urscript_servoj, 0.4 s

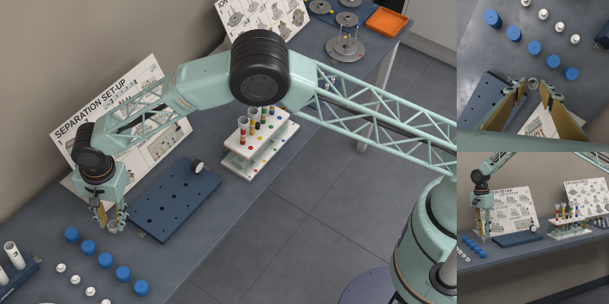R joints -35 57 73 0 50 100, 815 549 65, 0 0 -100, 90 43 0, 41. Torso joints 160. Camera 30 1064 1492, 37 -50 -78, -80 -60 1
servoj([-0.6105, 0.9974, 1.2780, 0.0005, 0.8649, 1.7383])
rq_move(196)
set_torso([0.160])

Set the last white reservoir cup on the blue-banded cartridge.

servoj([-0.6105, 1.0190, 1.2830, 0.0005, 0.8364, 1.7380])
